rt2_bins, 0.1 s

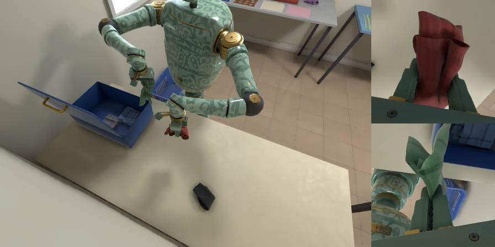R 374 -29 312, -15 -14 -98, 67 -74 0, 3. L 428 264 233, 0 0 -100, -84 -55 1, 33. Base. Camera 735 587 960, -42 -37 -83, -68 73 1

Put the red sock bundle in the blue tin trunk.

0 128 128 128 128 128 128 255 128 128 128 128 128 128 178 128 124 127
